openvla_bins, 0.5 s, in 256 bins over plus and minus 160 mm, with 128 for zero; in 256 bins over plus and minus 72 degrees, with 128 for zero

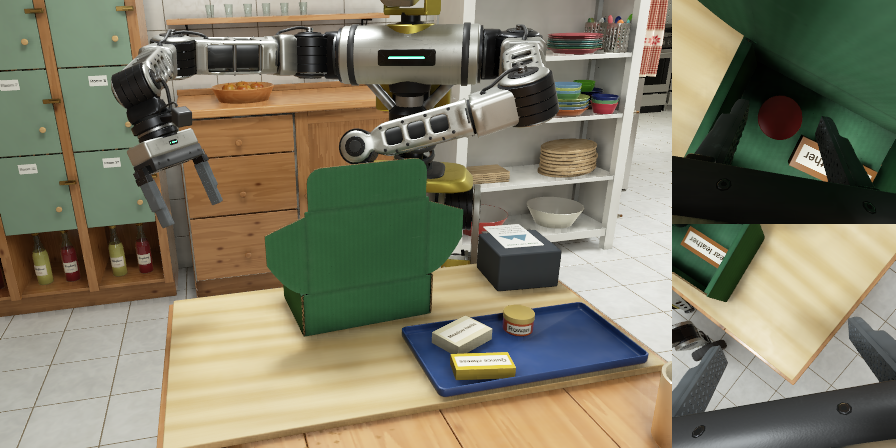R -236 -27 953, 38 91 15, -46 33 -82, 110. L 90 69 1014, 24 97 0, -85 21 -49, 61. Base. Camera 1302, -3 -93 -36

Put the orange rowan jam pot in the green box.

128 128 128 128 128 128 255 191 84 144 132 146 135 184 128 128 128
